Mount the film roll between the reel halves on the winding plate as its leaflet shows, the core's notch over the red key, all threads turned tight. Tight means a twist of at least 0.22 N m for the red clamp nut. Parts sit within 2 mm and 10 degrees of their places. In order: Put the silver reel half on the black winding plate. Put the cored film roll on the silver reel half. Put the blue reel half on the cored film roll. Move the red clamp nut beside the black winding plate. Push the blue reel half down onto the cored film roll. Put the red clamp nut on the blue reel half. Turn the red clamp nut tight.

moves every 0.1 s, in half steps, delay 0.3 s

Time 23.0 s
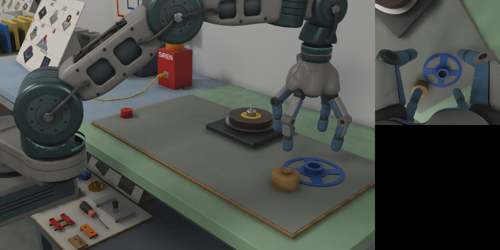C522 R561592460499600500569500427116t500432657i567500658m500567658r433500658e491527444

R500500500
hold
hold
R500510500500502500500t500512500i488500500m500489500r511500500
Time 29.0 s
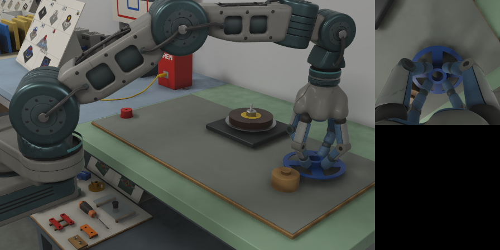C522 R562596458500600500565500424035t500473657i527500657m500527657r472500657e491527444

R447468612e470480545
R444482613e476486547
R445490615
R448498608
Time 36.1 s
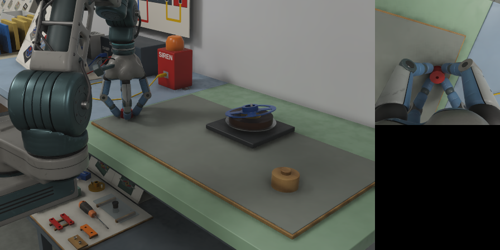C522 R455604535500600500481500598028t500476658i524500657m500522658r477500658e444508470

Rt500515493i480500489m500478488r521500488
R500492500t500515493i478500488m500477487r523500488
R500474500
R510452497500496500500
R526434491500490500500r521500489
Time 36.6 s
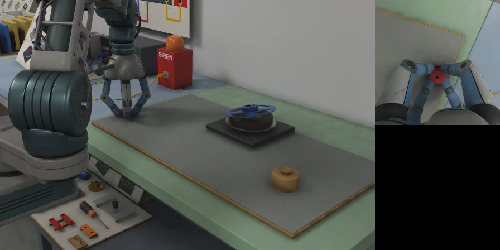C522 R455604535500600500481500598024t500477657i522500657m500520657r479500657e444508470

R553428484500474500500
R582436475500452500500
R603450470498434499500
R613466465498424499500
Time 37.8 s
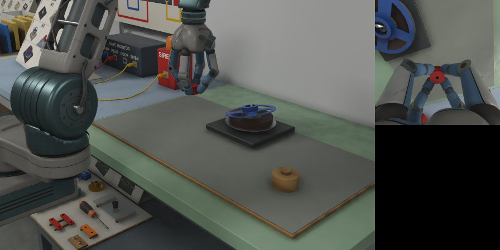C522 R506582519499600500403499524024t500478657i522500657m500520657r479500657e463508464

R587502474500436497500
R564502482500456497500
R540500489500474497500
R518500496
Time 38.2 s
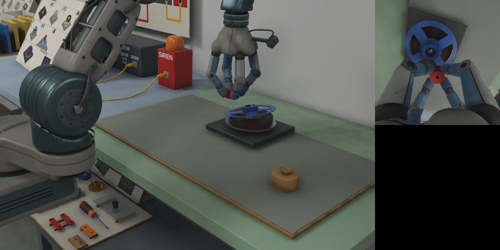C522 R529582512499600500405499469024t500478657i522500657m500520657r479500657e476513466

hold
hold
hold
R483500486500506500500
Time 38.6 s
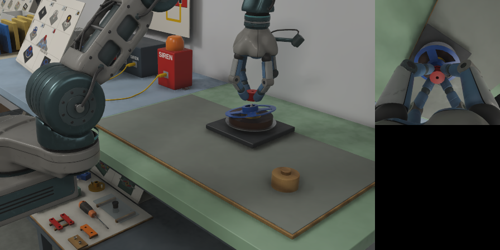C522 R537582510500600500412499453024t500478657i522500657m500520657r479500657e479515467

R463500469500512500500e465486463
R441498448500518500500
R426498435500526500500
R411500425502530501500
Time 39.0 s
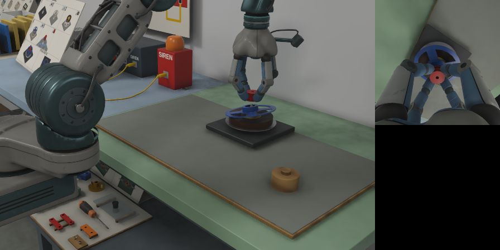C522 R534583508500600500410500456024t500478657i522500657m500520657r479500657e475513464

R406506418502530501500
R414530424500530503500
R429560437499530502500
R458580463499528502500
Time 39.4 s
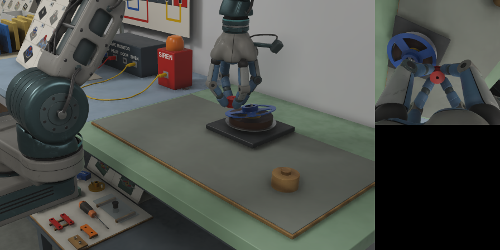C522 R518583494501600500404501474024t500478657i522500657m500520657r479500657e459505449

R482582484499528502500
R495568497500522503500e511522508
R500546500502516501500e511516505
R498520499e506504502
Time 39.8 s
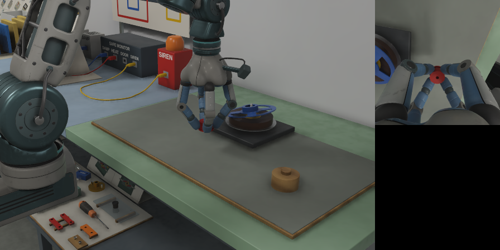C522 R506593483501600500400501492024t500478657i522500657m500520657r479500657e452503443

Re502500501
hold
hold
hold
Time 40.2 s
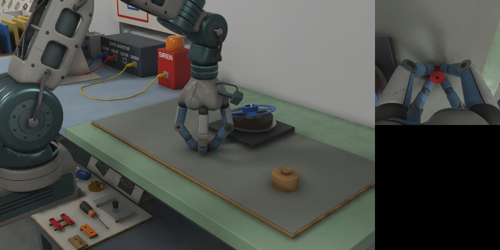C522 R506604483500600500400500505024t500478657i522500657m500520657r479500657e454506444

Rt500507497i489500495m500489495r511500495
Rt500499500i499500500m500499500r499500500
R500498500t500498500i502500500m500502500r498500500
Rt500496500i504500500m500504500r496500500
R500496500t500490500i511500500m500513500r489500500
R500494500t500485500i516500500m500518499r484500500
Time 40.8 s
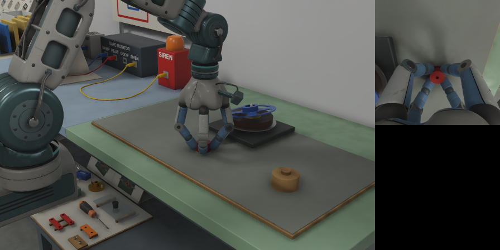C522 R506604483500600500400500504026t500476657i523500657m500521658r477500657e454506444

R500480500t500489500i512500500m500514500r488500500
R502464501500502500500t500495500m500507500
R505440503500510500500
R513422512500520500500
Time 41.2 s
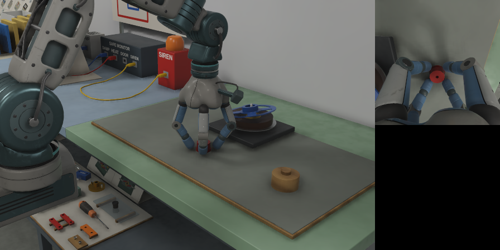C522 R506603482500600500400500504052t500464657i535500657m500535657r466500657e453505444

R539424535500534500500
R566436559499548502500
R586456576499554502500
R591468582499556502500e587542572
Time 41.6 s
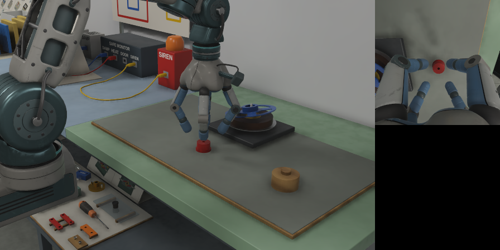C522 R507591483500600501401500512058t500462657i538500657m500539658r462500657e452503443

R585472578498556499500
R574474568498554499500
R559494555500544500500
R542516537500532500500
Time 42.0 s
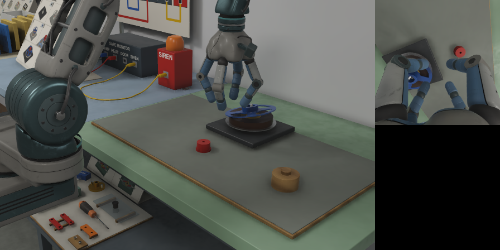C522 R525579500499600500414499551058t500462657i539500657m500539658r462500657e470510458

R523518519501518498500
hold
hold
hold
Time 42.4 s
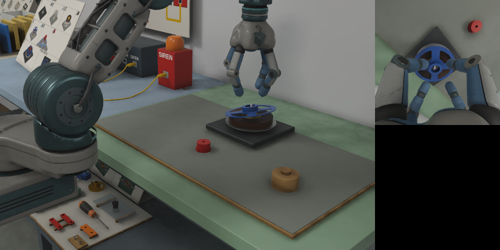C522 R536579509499600500432500573058t500462657i539500657m500539658r462500657e479515467

hold
R498506506493500495500
R493514510488500489500
R488520513485500487500
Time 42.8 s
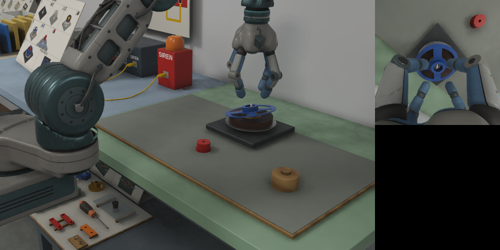C522 R536579510500600500433500574058t500462657i539500657m500539658r462500657e478515467

R490524507483500486500
R496530502483500486500
R497530500482500487500
R498526499489500492500
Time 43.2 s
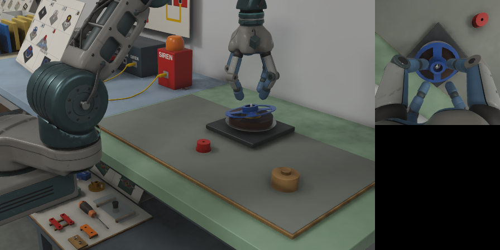C522 R535582512505600494433508574058t500462657i539500657m500539658r462500657e475513472

R501524498
R503518495498500499500
R501512498
R500506500
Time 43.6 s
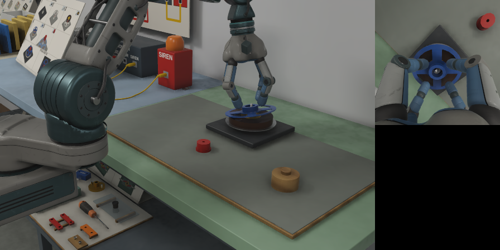C522 R535588511513598484435521573058t500462657i539500657m500539658r462500657e473513479

hold
hold
hold
Rt500504500i496500500m500495500r505500500
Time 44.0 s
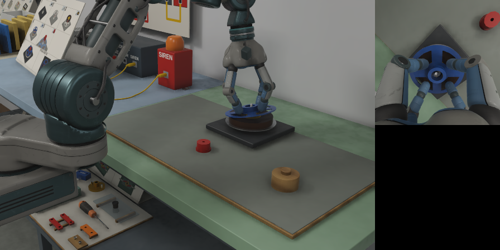C522 R535590511514598484435521573058t500462657i539500657m500539658r462500657e474513479

hold
Rt500504500i496500500m500495500
Rt500504500i496500500m500495500r505500500
Rt500504500i496500500m500495500r505500500
Rt500504500i496500500m500495500r505500500
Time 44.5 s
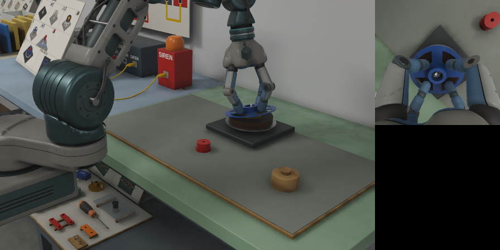C522 R535590511514598484435521573051t500465657i536500657m500535658r466500657e474513479

Rt500504500i496500500m500495500r505500500
Rt500504500i496500500m500495500r505500500
Rt500504500i496500500m500495500r499500500
Rt500499500i496500500m500500499r499500499
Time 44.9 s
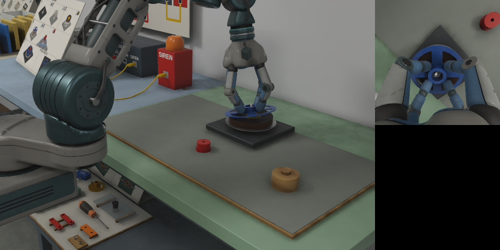C522 R535590511514598484435521573041t500470657i531500657m500529658r471500657e473513479

Rt500501500i499500500m500497499r502500499
Rt500506497i492500496m500489495r512500496
Rt500512495i486500493m500482492r518500493
Ri485500493m500482492r517500493
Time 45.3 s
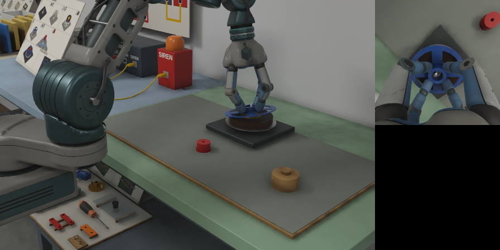C522 R535590511514598484435521573038t500471658i528500657m500528658r471500658e473513479

Rr517500493
R500496500502500501500i485500494r518500493
R501492498503500502500t500511496m500482493
R504490498508502506500i484500493m500481492r519500492
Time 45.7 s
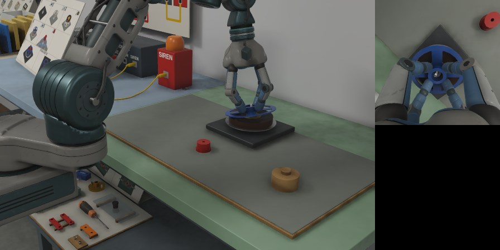C522 R535590511514598484435521573036t500472657i527500657m500527657r473500657e474513479

R505488496515502510500
R506486495517502514500t500513495i482500493m500479491r520500491
R505486493517502514500t500514494i480500491m500477489r523500489
R503488495513502512500t500515493i479500490m500476488
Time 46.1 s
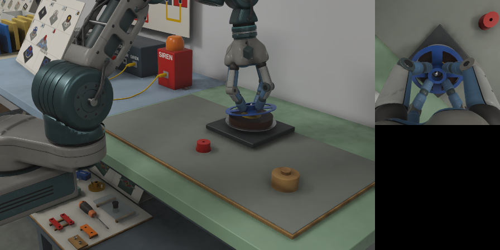C522 R536589511511599488435516574035t500472657i527500657m500527658r473500657e474513477

R502490494511502508500r524500489
R501494496508500506500t500515494
hold
hold
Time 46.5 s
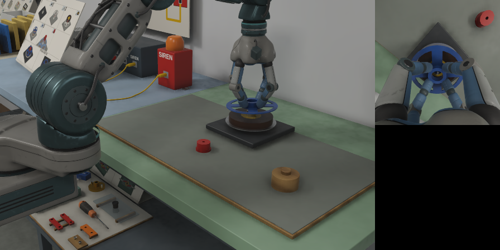C522 R536586510501600498435502576035t500472657i527500657m500526658r473500657e478515468

hold
R499508502
R500518503
R499520504
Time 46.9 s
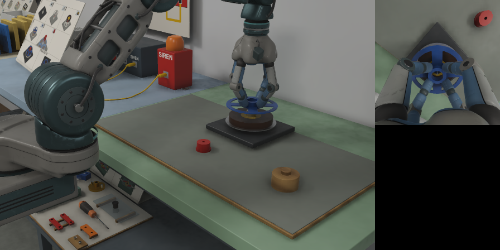C522 R536586510500600500435500576035t500472657i527500657m500526658r473500657e479515467

R499518502
R498518499
R500516500
R500514500
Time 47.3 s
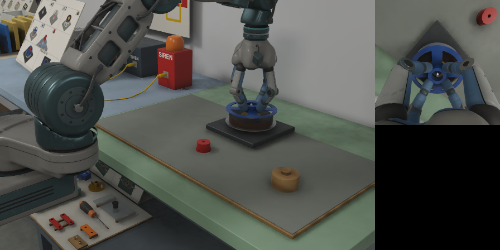C522 R536589510500600500435500576035t500472657i527500657m500526658r473500658e479516467

R500510500
hold
hold
Rt500508497i489500496m500487495r512500495
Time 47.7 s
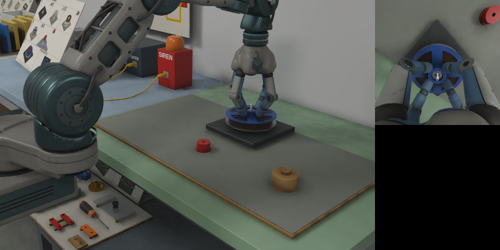C522 R536593510500600500435500576035t500472657i527500657m500526658r473500658e479517467

R500500500t500499500i500500501m500499500r501500500
Rt500498500i502500500m500502500r498500500
R500498500t500496500i504500500m500505500r495500500
Rt500490500i510500500m500512500r489500500
R500494500i510500500
R500482500t500494500i507500500
R497466498m500503499r498500499
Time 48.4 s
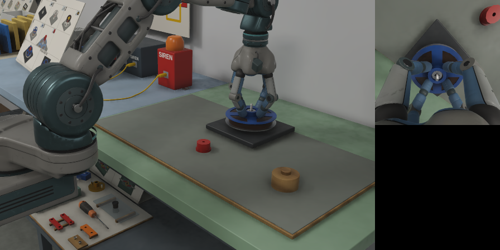C522 R536592510500600500435500576042t500469657i530500657m500530658r469500658e479517467

R483450486500494500500
R466444471500488500500
R441460445500480500500
R419486428500472500500e425466427
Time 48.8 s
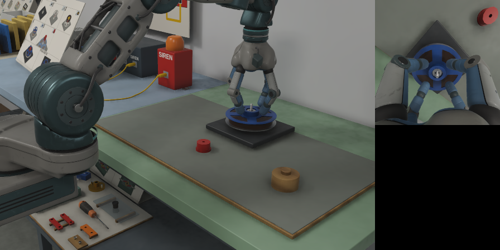C522 R536589510500600500435500576059t500461657i538500657m500539658r461500658e479515467

R407508417499468502500
R409524421499468502500
R424544434499466502500
R440558447499468502500
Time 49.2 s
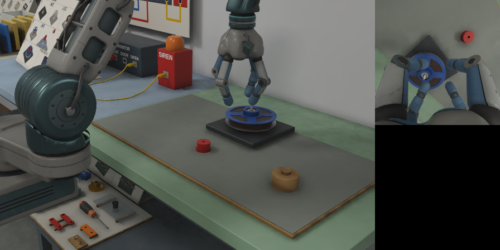C522 R525581500501600500425500566059t500461657i538500657m500539657r462500657e467508456

R461560465499474502500
R478550482502482501500
R490530493502490501500
hold
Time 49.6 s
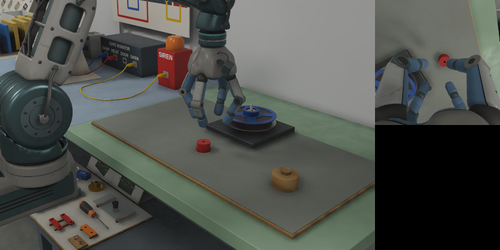C522 R509590485501600500411501546059t500461657i538500657m500539657r462500657e453503444

hold
hold
R503510500t500504500i495500500m500496500r504500500
R503522500
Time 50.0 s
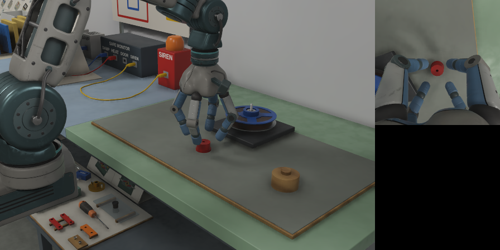C522 R506596483500600501408500538059t500461657i538500657m500539657r462500657e452503443

R500528500t500504500
R500528500t500501500
R500522500t500506498i491500497m500491497r508500497
R500514500498500499500t500502499i497500499m500497499r502500499
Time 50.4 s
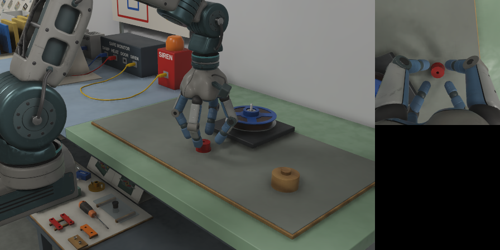C522 R506600483500600500408500538052t500465657i534500657m500536657r465500657e453504444

R498508499t500505499i491500497m500492498r508500498
Rt500499501i501500501m500501501r499500501
R500500500t500502500i496500499m500496499r504500499
Rt500497501i507500502m500505502r495500502
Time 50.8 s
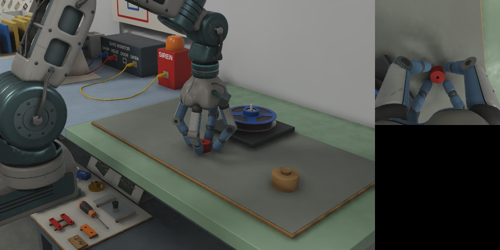C522 R506603483500600500408500538043t500469656i529500656m500531656r469500655e454505445

hold
Rt500502501i499500502m500499502r500500502
Ri497500501m500497501
Rt500504500m500496500
Rt500505500i495500500m500495500r505500500
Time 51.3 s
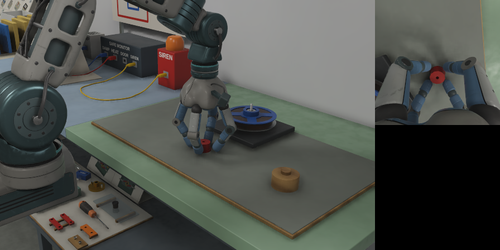C522 R506604483500600500408500538045t500468657i531500657m500531657r469500656e454505445

Rt500505500i495500500m500495500r505500500
Ri495500500m500495500r505500500
Rt500505500i495500500m500495500r505500500
Rt500505500i495500500m500495500r505500500
